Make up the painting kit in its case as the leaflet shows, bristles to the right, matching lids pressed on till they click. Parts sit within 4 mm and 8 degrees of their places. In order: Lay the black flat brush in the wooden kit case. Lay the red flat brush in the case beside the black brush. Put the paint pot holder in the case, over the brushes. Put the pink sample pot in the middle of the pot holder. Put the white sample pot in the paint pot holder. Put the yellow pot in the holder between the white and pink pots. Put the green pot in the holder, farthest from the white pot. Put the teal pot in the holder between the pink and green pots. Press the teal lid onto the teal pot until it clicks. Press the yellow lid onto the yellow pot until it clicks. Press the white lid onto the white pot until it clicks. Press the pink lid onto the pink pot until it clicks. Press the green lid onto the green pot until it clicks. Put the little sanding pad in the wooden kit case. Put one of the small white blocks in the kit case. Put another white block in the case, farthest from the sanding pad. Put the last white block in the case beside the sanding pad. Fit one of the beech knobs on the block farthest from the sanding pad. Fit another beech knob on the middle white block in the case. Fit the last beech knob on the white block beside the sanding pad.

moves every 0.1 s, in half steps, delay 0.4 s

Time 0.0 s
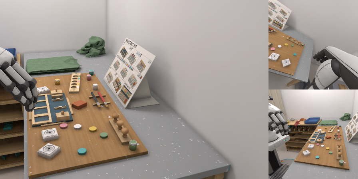C524 R418585406500600500599500513136t521485675i530648677m506649678r482650673l460647646e291510434

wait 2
Ri501500500m501500500r500485502l500497502
Ri503500500m502500500r501441491l502469509
Rm503500500r502416458l509424494
Ri503501500r503428424l511413455
Rr501466432l506444432
Rr501493463l502483450
R500500500r501500491l501500480
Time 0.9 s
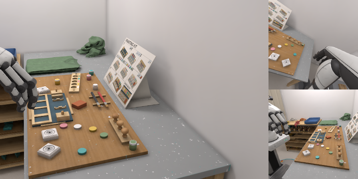C524 R418585406500600500599500513136t521485675i532648677m508649678r483591662l463611655e291510434

Ri500499500r501500498l501501494
R501494510t500506502i500494501m500494500l501501495
R507488524t500511502i500489501m500488500
R514484545t500511501i500492499m500488500
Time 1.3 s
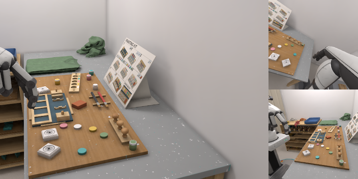C524 R418585406500600500599500513136t521484675i534648677m509649678r485557595l469554590e291510434

R519488565t500511500i500496498m500488500
R522492579t500509499i500495498m500488500
R523496587500498497500t500511500i500490500m500488500
R524496588500496497500t500512500i500488500m500488500
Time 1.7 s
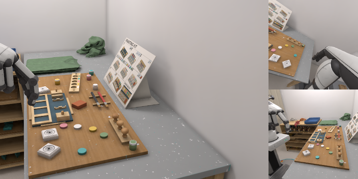C524 R420583412500600500599500513121t522494677i533635680m509639678r486557594l470555585e290510434

R526498589503496497500t500512500i500487500m500488500
R526500589503496497500t500511500i500488500m500488500
R524500588503496497500t500510500i500488500m500488500
R524498588503496497500t500510500i500488500m500488500
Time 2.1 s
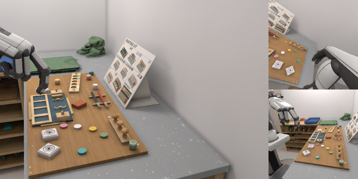C524 R426582432501600499599499514093t522509677i533624678m509622678r486557594l470555585e291510430

R526500587503496497500t500510500i500488500m500488500
R526500587501496496500t500509500i500488500m500488500
R523500587503496497500t500509500i500488500m500488500
R524498588503496497500t500510500i500488500m500488500
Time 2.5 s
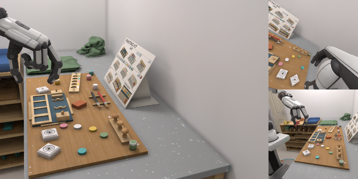C524 R431582449502600499599498517068t522520677i533610678m509609678r486557594l470555585e296509428

R526498587503496497500t500510500i500488500m500489500
R524500585503496497500t500511500i500495500m500495500
R524500585503496494500t500511500i500495500m500496500
R524500588t500502499m500498499r500500499l500500499
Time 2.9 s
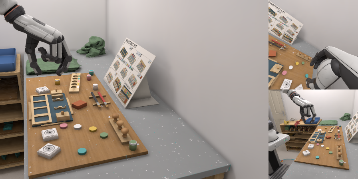C524 R437582469503600500598497519041t522531677i533595678m509594678r486557594l470555585e305509429

R524498585503496497500t501509497i499492498m500493497r500501497l500501497
R524498585503496497500t500503500i500499500m500499500r500501500l501500500
R524498585503496497500t500508499i500497499m500498499r500500499l501500499
R524500585503496497500t501514496i499495498m500495498r500500497l501500497
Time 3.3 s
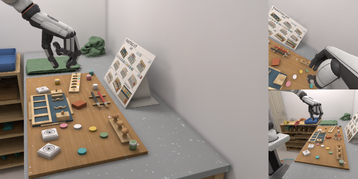C524 R443582491505600500597495522022t522543676i533587678m508586678r486557594l470555585e315509434

R524500585503496497500t499499501i500502501m500502501r500500501l500500501
R524498585503496494500t500501500i500499500m500500501r500500501l500500501
R524498585t499491503i501505501m500505502r500500503l500500503
R523504584503496497500i501502500
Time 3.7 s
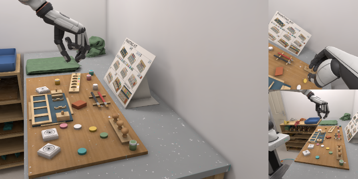C524 R449582507505600501597495525010t522551675i533582677m508583676r486557592l470556583e325512442

R523514581503496497500
R522530577503496497500
R519546568503496494500
R516562554503496494500
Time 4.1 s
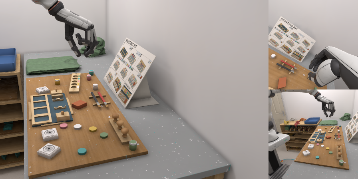C524 R455583529507600502596493528016t522547676i534585677m509586677r486557594l470556585e335517452

R511572543503496497500
R509582533503496497500
R510586524504496496500
R507588518
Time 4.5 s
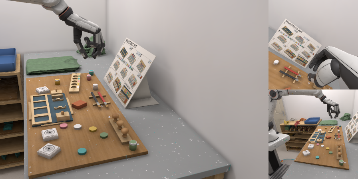C524 R459593542509600502595491530018t521547676i534586678m509586678r486557594l470556585e343524461

R504588513503498497500
R503590509501496496500
R501592504
R499588501
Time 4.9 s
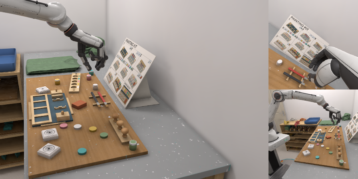C524 R461613550510599504594489532018t521547676i534586678m509586678r486557594l470556585e348530466

R499586499
R500570497
R500556497501500499500
R500532497
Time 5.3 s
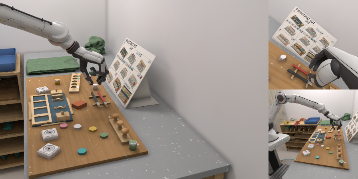C524 R462631551511599504593488534018t521547676i534586678m509586678r486557594l470556585e352535470

hold
hold
hold
hold
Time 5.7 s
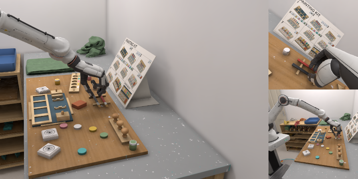C524 R462644552511599504593488534018t521547676i534586678m509586678r486557594l470556585e355539473

hold
hold
R499496496
hold
R497496497
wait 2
R497502500500498500500
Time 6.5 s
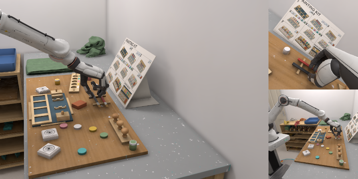C524 R462644551512599504593488534018t521547676i534586678m509586678r486557594l470556585e355539472

R497508500
R497514500
R497516500
R499516499
R499512496
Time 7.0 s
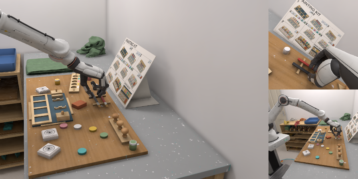C524 R462645551511599504593488535018t521547676i534586678m509586678r486557594l470556585e355539473

R499506496
R499500499
hold
Rt500503500i500498500m500498500
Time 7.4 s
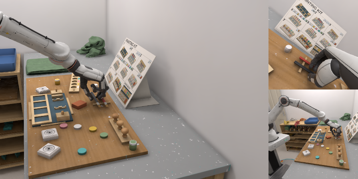C524 R462648552511599504593488535018t521547676i534586678m509586678r486557594l470556585e356540473

Rt500505500i500496500m500496500
hold
Rt500504500i500496500m500496500
Rt500499500i500496500m500496500
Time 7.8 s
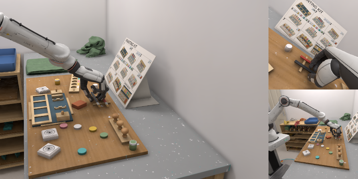C524 R462649552511599504593488535017t521547676i534585678m509586678r486557594l470556585e356540474

Rt500501500i499500500m501500500
Rt500505498i499499499m500499499r500500498l501500498
Rt501511497i499499499m500499498r500500496l501500496
Ri499497499m499497498r500500496
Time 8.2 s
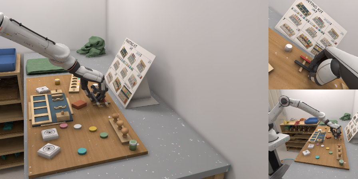C524 R462649552511599504593488535010t522550677i534581678m509582678r486557594l470556585e356540474

Ri499496499m500496499r500500496l501501496
Rm500496499r500500496l501501496
Rr500500496
Ri500495499m500496498r500501496l500501497
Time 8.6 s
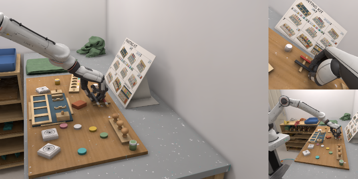C524 R462649552511599504593488535008t522553676i533582678m509582677r486557590l470556581e356540474

R497494497r500501496l500501497
R492476494
R479456490i499496498r499501496l500501497
R449452477501498499500
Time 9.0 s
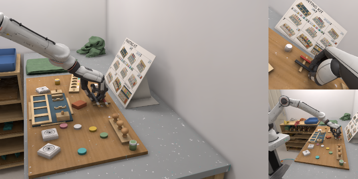C524 R462649552511599504593488535008t522552676i534582678m509582678r486557585l470557577e356540474

R420464461
R404478453r500502498l500501498
R399492451500498503500
R400506452
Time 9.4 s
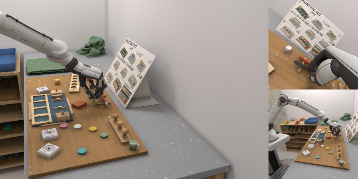C524 R457642549512599505593487535008t522552676i534581678m509581677r486558581l469559574e351534470

R404512453
R423522464
R447528474
R473522484
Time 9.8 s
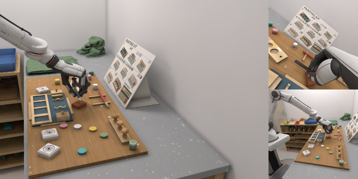C524 R436640540512599506592486536008t522552676i533581677m509581677r486560579l469560572e337522461

hold
hold
hold
hold
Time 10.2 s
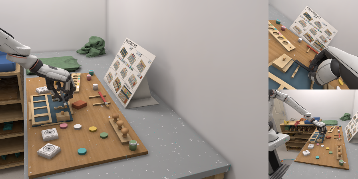C524 R424644534512599506592487536008t522552676i533581677m509581677r486560579l469560572e332518458

hold
R499500499
hold
R499504499
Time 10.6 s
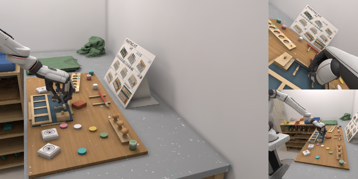C524 R424644534511599505592488536008t522552676i533581677m509581677r486560579l469560572e332518458

R499506499
R499508499
R499506499
R499506499
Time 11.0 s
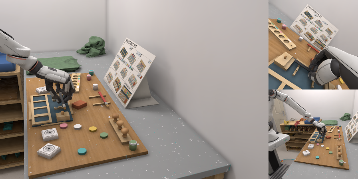C524 R424645534511599505592488536008t522552676i533581677m509581677r486560579l469560572e333519458

R499504499
R499504499
R499502499
R500502497
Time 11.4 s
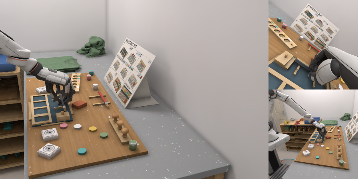C524 R424647534511599505592488536008t522552676i533581677m509581677r486560579l469560572e334519459

hold
R499498499
R499498499
hold
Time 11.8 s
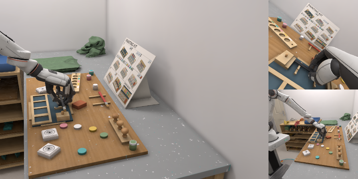C524 R424648534511599505592488536008t522552676i533581677m509581677r486560579l469560572e334520460

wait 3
Rt500508498i500497499r499501500
Rt500504499i500498500m500498499r500501500
Rt500499500i499500500m500501500r500499500
Ri500501500r500499500
Rt500498500i500502500m500502500
Rt500498500m500502500
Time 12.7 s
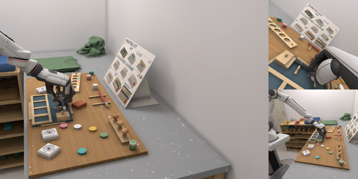C524 R424648534511599505592488536008t522552676i534582678m509582677r486560579l469560572e334520459

hold
Rt500498500
Rt500498500
R501484499t500498500
